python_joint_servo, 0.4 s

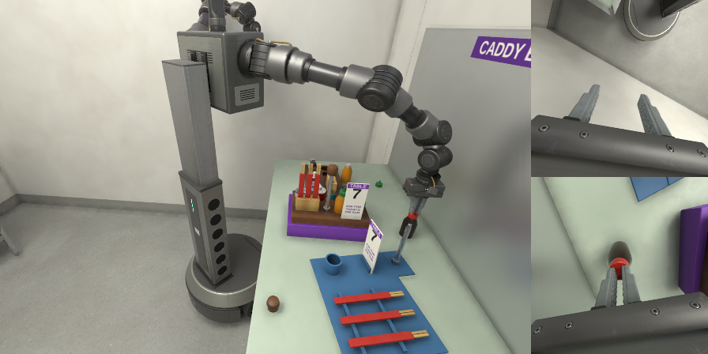R joints 74 74 -125 50 -45 26 35, 321 -781 939, 0 0 -100, -68 73 0, 10. L joints 132 37 -111 130 -73 28 -119, 408 240 1284, 0 0 -100, -86 51 0, 60. Torso joints 916. Base. Camera -559 -967 1507, 57 64 -51, 75 -66 0
right.servo_j([1.294, 1.296, -2.179, 0.873, -0.788, 0.450, 0.610])
right.gripper.move(0.010)
left.servo_j([2.296, 0.643, -1.934, 2.267, -1.269, 0.495, -2.078])
left.gripper.move(0.060)
torso.move(0.916)
base.move(0.000, 0.000, 0.000)

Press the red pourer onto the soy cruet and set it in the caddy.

right.servo_j([1.367, 1.334, -2.174, 0.927, -0.857, 0.399, 0.580])
right.gripper.move(0.000)
left.servo_j([2.298, 0.650, -1.934, 2.273, -1.269, 0.495, -2.079])
